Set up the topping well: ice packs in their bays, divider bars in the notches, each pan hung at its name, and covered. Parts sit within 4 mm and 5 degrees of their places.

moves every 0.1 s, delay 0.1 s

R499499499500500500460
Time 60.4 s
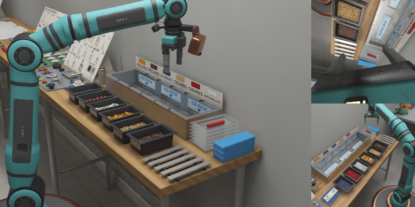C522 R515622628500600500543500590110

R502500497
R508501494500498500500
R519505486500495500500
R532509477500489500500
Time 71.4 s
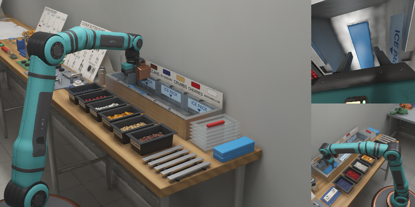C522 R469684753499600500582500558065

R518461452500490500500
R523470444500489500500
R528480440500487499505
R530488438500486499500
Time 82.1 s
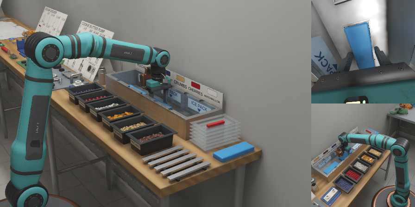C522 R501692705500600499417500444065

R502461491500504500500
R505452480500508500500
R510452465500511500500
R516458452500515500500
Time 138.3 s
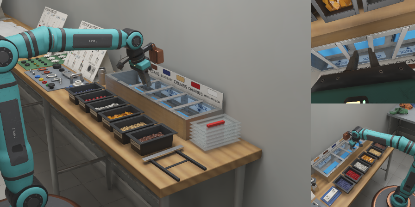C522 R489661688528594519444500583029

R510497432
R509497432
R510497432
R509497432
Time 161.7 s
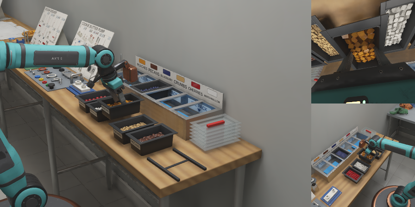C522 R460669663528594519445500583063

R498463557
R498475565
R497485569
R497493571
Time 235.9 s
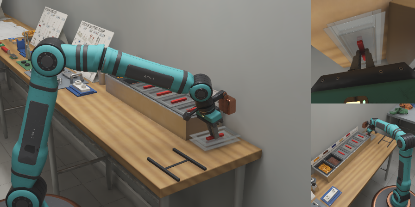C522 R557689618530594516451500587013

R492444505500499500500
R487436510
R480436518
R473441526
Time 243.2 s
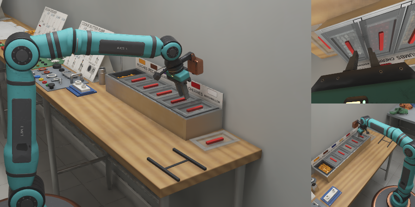C522 R530662654529594518448499585030

R537504440
R536509441500501499500
R536518445
R534529450
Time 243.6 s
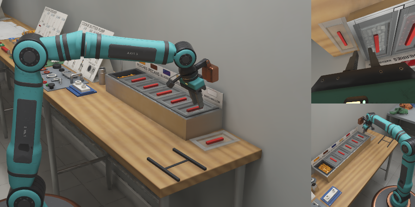C522 R543664634529594518449499586030

R529540460
R523549472499501500500
R515546484
R508537492
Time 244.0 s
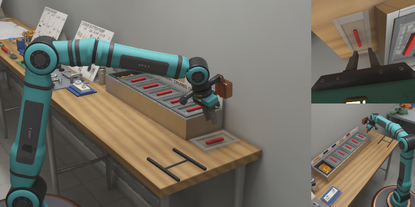C522 R554676619529594518450499586030

R503522497
hold
R499503500
hold
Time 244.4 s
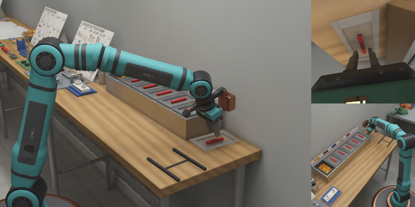C522 R556686617529594517450500587030

hold
hold
R500502500
R500505500
R500512500
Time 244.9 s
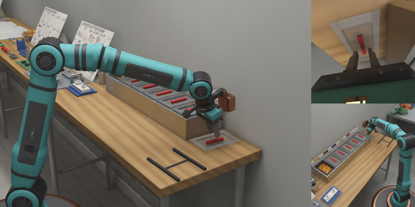C522 R556687617529594517450500587030

R500516500
R499516500
R499512500500501499500
R499506499
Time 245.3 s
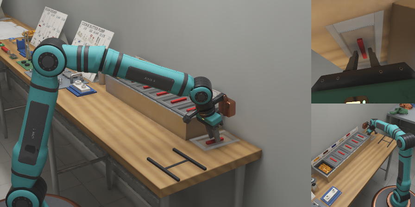C522 R557693617529594517451500587030

hold
R499500499500500500500
hold
R498499500500500500477
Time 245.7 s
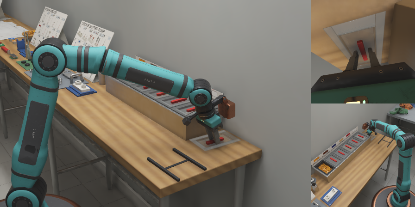C522 R557694617530594516451500587030

hold
hold
hold
R499494500
R499488500
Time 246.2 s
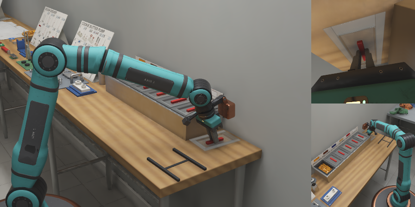C522 R556694617530594516451500587013

R498474500
R497459500
R494444502
R490436505500499500500
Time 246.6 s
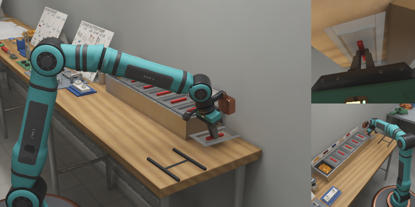C522 R556685617530594516451500587013

R484435510
R477440517
R471454527
R467470538500499500500
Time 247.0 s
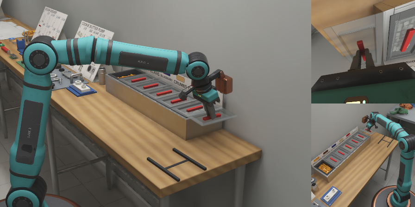C522 R551665621530594516450501587013

R464485548
R462494554501499500500
R461498557501499500500
R461498558
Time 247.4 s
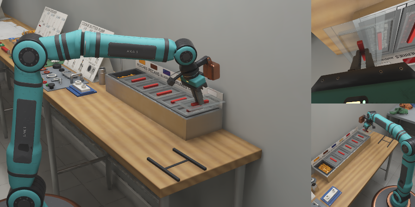C522 R539660638530594516450501586013

R461499559
R461499559501499500500
R461500559
R460500558501498500500
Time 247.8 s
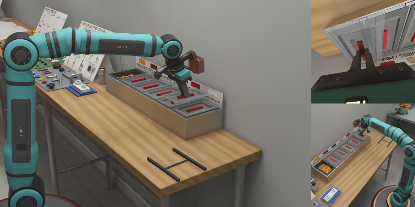C522 R528660655530594517449501586013

R460500558
R460499559
R461499559
R461499559500499500500
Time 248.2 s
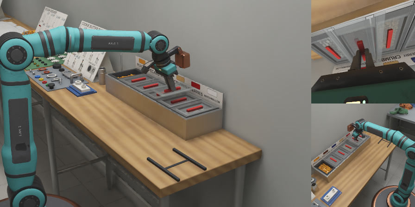C522 R515660675530594517448501585013

R461499559
R461500559501498501500
R461500559
R461500559
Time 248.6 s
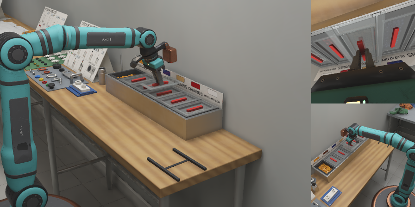C522 R502661695530594517447501585013

R460499559501499500500
R460499559
R460499559500499500500
R461500559
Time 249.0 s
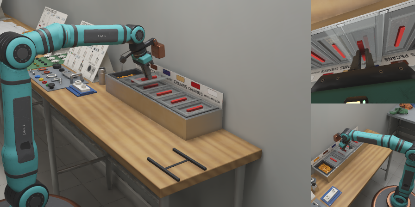C522 R489661716529594518446500584013

R461500559
R461500559501499500500
R461501559
R462502560
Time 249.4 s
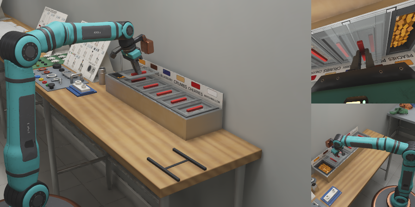C522 R474661738529594518446501584013

R464504558
R467507556500499501500
R475510547
R485511534
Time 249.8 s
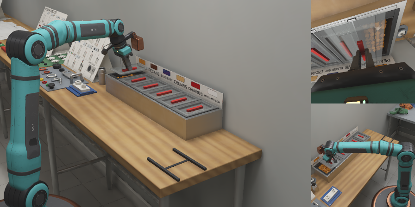C522 R464663756529594518445501584013

R493510519
hold
R498501502
hold
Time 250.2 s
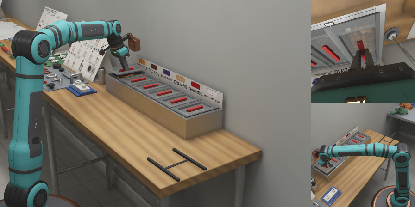C522 R460667765528594518445500583013

hold
hold
R501501501
R502504502
R503509502500499499500
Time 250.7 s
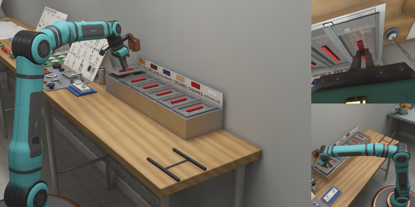C522 R460667765528594519445500583013

R501513501
R500513500
R499510499
R499506499
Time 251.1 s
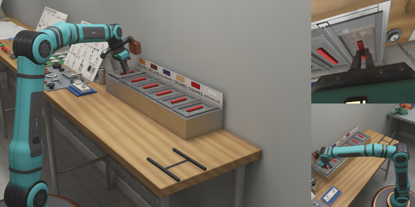C522 R461672766528594519444501583013

hold
hold
hold
R499499500500500500513
hold
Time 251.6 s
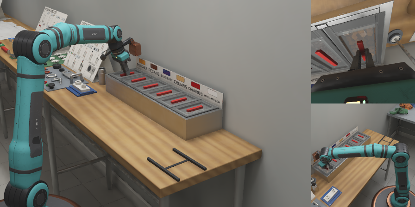C522 R461673766528594519444500583013

hold
hold
R498495499
R498490499
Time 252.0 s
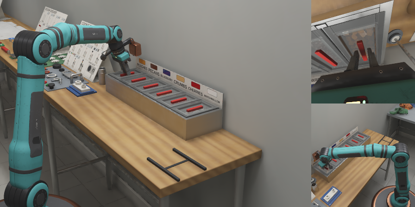C522 R461673766528594519444500583026

R498480499
R497467499
R492457495
R484450490
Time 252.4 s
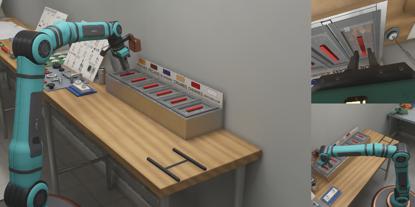C522 R461666765528594519444500583026

R474450483
R466454477
R461463474500500500540
R460471474500500500540
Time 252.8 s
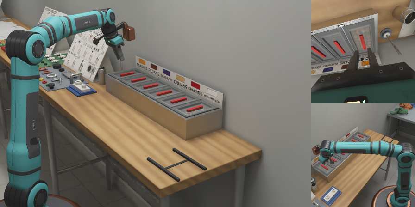C522 R452650760528594519444500583026

R465479477500500500536
R473486483
R483492489
hold
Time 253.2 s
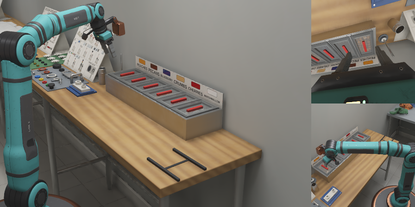C522 R441643752529594519444500583070

hold
hold
hold
hold
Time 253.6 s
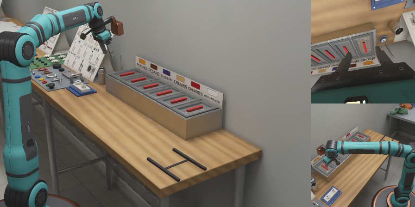C522 R440643752528594519444500583070

hold
hold
hold
hold
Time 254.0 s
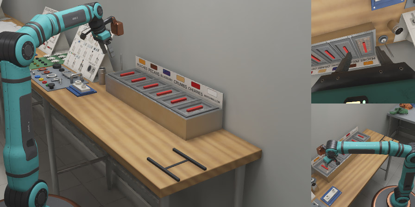C522 R440643752528594519444500583070

done
